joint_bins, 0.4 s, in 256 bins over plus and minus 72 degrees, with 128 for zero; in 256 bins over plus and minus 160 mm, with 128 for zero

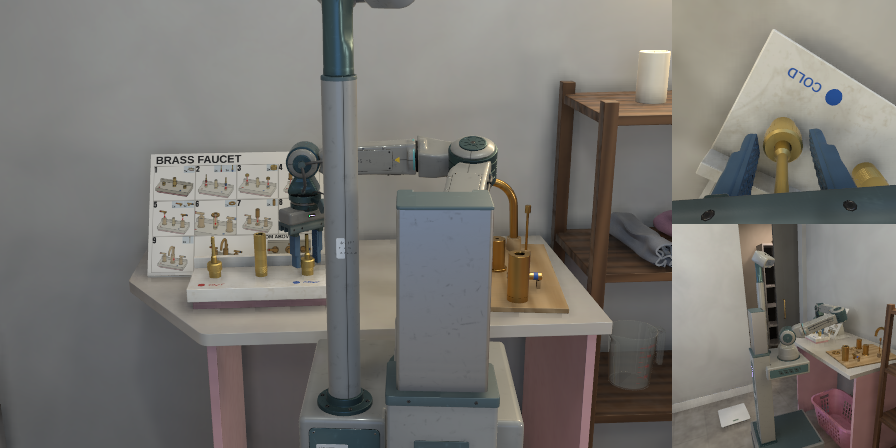R joints 19 72 94 109 108 -88 -131, 448 271 84, 1 1 -100, -66 75 0, 43. Torso joints 496. Base. Camera -1300 52 706, 95 8 -29, 8 -100 -2

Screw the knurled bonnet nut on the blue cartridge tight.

128 128 128 128 128 128 128 52 128 128 128 128
